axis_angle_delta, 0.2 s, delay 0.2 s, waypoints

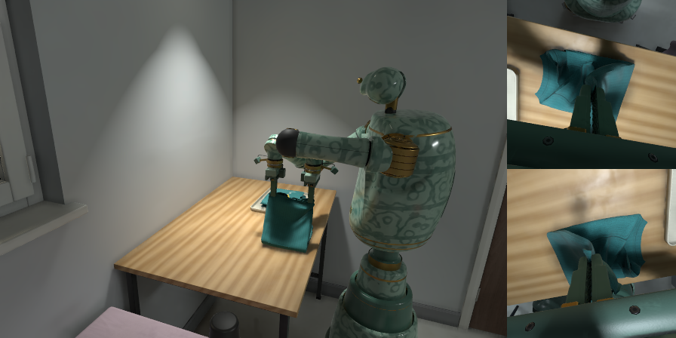R 470 -42 199, -1 0 -100, -9 -100 0, 4. L 311 -30 194, 0 0 -100, 9 100 0, 5. Base. Camera 228 1219 704, 24 -92 -30, -97 -26 2

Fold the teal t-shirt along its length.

right position: -0.1 -1.4 -1.0; gripper: 0.0
left position: -0.1 -1.3 -0.9; rotation: 0.95 -0.23 -0.19 0.2; gripper: 0.7
base: 0.0 0.0 0.0
